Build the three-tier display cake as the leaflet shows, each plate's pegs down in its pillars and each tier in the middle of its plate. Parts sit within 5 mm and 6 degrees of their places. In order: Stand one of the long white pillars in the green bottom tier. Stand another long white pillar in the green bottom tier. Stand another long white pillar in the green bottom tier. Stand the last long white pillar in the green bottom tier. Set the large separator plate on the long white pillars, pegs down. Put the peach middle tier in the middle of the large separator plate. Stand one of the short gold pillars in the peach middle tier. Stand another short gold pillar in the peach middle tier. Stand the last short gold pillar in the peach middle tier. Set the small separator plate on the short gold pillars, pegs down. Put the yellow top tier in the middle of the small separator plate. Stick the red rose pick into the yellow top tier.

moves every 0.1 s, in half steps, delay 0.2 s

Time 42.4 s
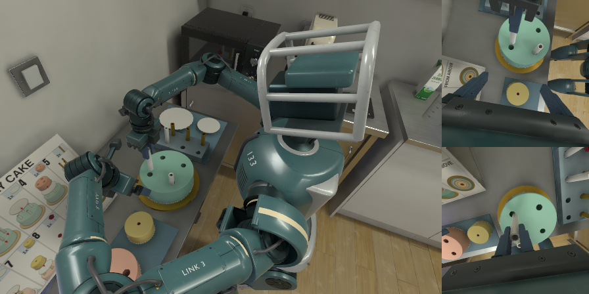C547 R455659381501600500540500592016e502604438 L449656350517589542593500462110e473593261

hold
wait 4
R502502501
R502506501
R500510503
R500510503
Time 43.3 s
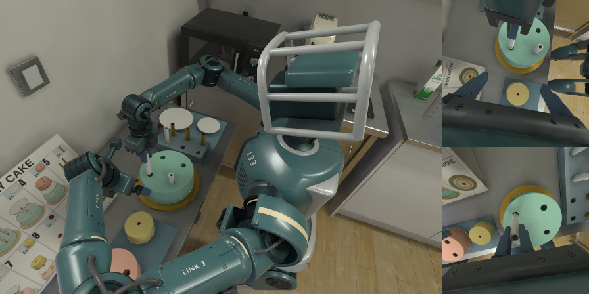C547 R454660380500600500540500592016e501605438 L449656350517589542593500462110e473593261

R500510500
R500510500
R500510500
R500510500
R500510500
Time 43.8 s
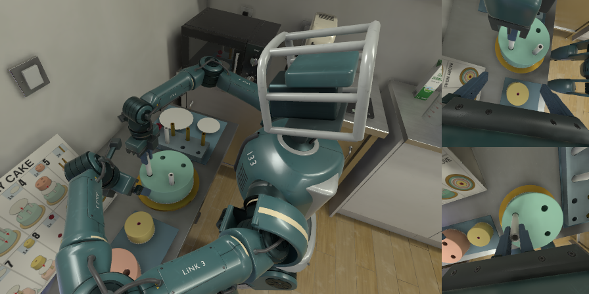C547 R454662380500600500540500592016e501607438 L449656350517589542593500462110e473593261

R500510500
R500508500
hold
R500502500
hold
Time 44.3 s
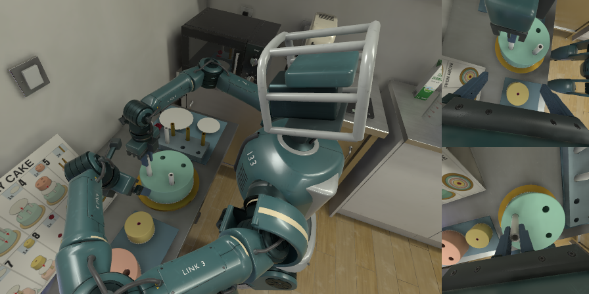C547 R454665380500600500540500592016e501608438 L449656350517589542593500462110e473593261

hold
R500514500
R500530500
R500544500
R501548498
R501544498
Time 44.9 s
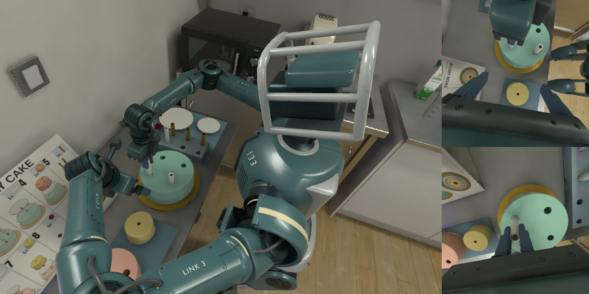C547 R454670380501600500540500592016e501610438 L449656350517589542593500462110e473593261

R500534500499500502514
R500520500
hold
hold
hold
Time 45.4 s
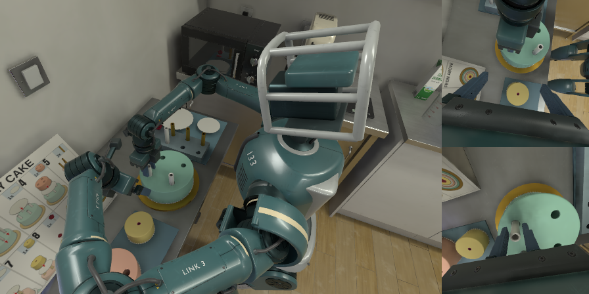C547 R454678380500600499540501592030e500614439 L449656350517589542593500462110e473593261

hold
hold
R500478500500500500504
R499456504500500500510
R502440524
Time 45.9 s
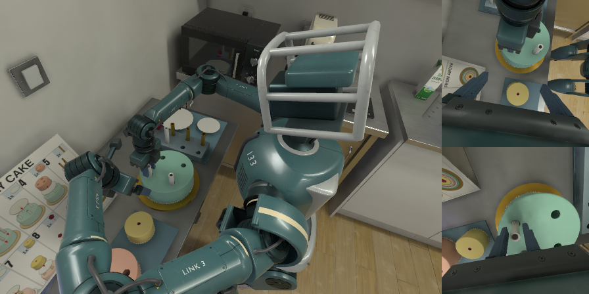C547 R454677380500600499540501592030e500614439 L449656350517589542593500462110e473593261

R506442549e522464534
R510464581
R513490604501500498500
R515504615
R512506615
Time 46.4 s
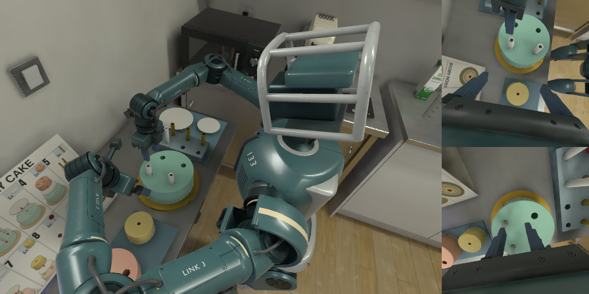C547 R456666392500600499540501592040e505607446 L449656350517589543593500462110e473593261

R513506614
R515506612
R515506612
R513508604
R509516576
